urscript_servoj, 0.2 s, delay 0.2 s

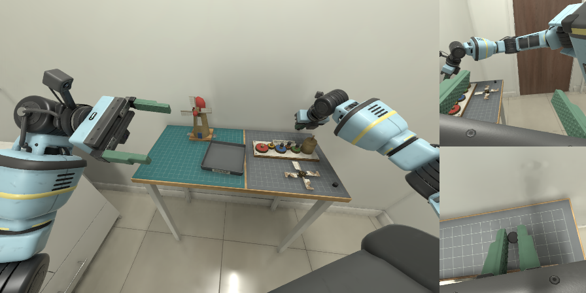R joints 91 61 -50 76 56 -69 -149, 656 -555 77, 53 -20 -82, -35 -94 0, 14. L joints 84 16 -23 93 -59 86 -63, 473 27 297, -40 -91 -7, -86 40 -31, 110. Torso joints 353. Head -17 41. Camera 213 -25 462, 72 -22 -66, -29 -96 0
servoj([1.5825, 1.0658, -0.8752, 1.3317, 0.9695, -1.1986, -2.5950]) # right
rq_move(222) # right
servoj([1.4643, 0.2707, -0.4014, 1.6225, -1.0348, 1.5021, -1.1020]) # left
rq_move(0) # left
set_torso([0.353])
set_head([-0.2991, 0.7209])

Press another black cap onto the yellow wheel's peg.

servoj([1.5908, 1.0744, -0.9237, 1.6142, 0.9421, -1.3066, -2.4034]) # right
rq_move(255) # right
servoj([1.4623, 0.2710, -0.4018, 1.6230, -1.0355, 1.5020, -1.1029]) # left
set_head([-0.3011, 0.7209])
